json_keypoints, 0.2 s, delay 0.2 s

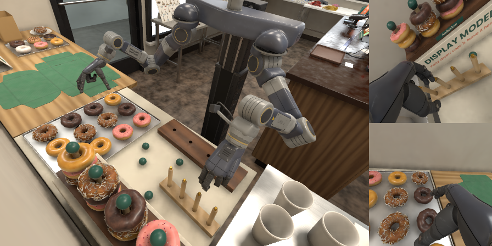R 518 -362 147, 22 34 -92, 87 -49 2, 96, tips 15 -12 123, 23 106 124, 6 106 125, -10 40 66, -21 39 59. L 545 310 178, -1 0 -100, -100 0 1, 43, tips 15 -18 124, 24 -75 126, 6 -76 125, -10 -41 66, -21 -39 60. Base. Camera 868 415 689, -60 -42 -68, -64 76 9
{"right": {"points": [492.1, -402.4, 256.9, 467.7, -333.2, 145.7, 568.6, -390.5, 148.4], "thumb": [15.1, -12.3, 123.0], "index": [23.3, 105.5, 124.3], "middle": [5.9, 106.3, 125.3], "ring": [-9.8, 39.8, 66.2], "little": [-21.2, 39.2, 59.3]}, "left": {"points": [546.5, 310.6, 297.9, 514.1, 310.4, 178.1, 576.8, 310.4, 177.6], "thumb": [15.1, -18.0, 124.3], "index": [23.8, -75.0, 125.5], "middle": [6.0, -76.4, 125.2], "ring": [-9.7, -40.7, 66.1], "little": [-21.4, -39.2, 59.6]}, "base": [0.0, 0.0, 0.000]}

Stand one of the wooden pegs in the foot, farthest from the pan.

{"right": {"points": [501.7, -450.6, 256.0, 492.3, -368.2, 151.7, 583.8, -439.5, 151.7], "thumb": [14.9, -12.0, 123.1], "index": [22.6, 105.6, 124.3], "middle": [5.4, 106.3, 125.3], "ring": [-9.8, 39.8, 66.0], "little": [-21.0, 39.3, 59.3]}, "left": {"points": [591.7, 364.2, 294.0, 562.0, 364.2, 173.9, 621.8, 364.1, 174.0], "thumb": [15.2, -19.1, 124.2], "index": [23.8, -74.2, 125.4], "middle": [6.0, -74.3, 125.0], "ring": [-9.8, -39.6, 65.6], "little": [-21.4, -38.4, 59.5]}, "base": [-0.1, 0.0, 0.000]}
